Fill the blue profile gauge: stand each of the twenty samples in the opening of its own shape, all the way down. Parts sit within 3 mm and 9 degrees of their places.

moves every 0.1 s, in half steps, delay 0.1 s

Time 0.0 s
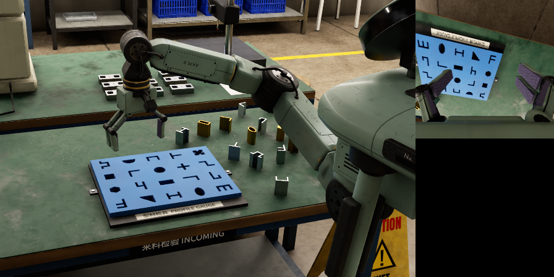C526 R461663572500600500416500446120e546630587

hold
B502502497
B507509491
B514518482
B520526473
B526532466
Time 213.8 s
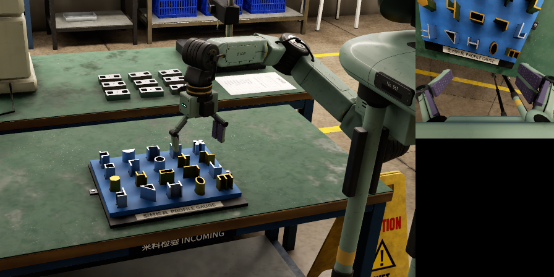C526 R499669583500600501583499555120e562625644

hold
hold
hold
hold
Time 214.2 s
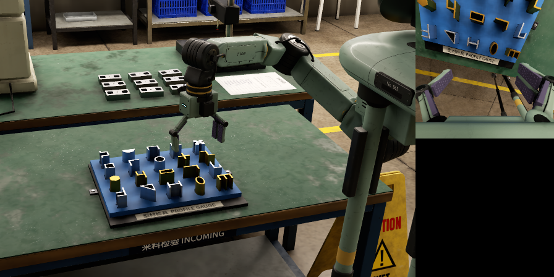C526 R499669583500600501583500555120e562625644

done
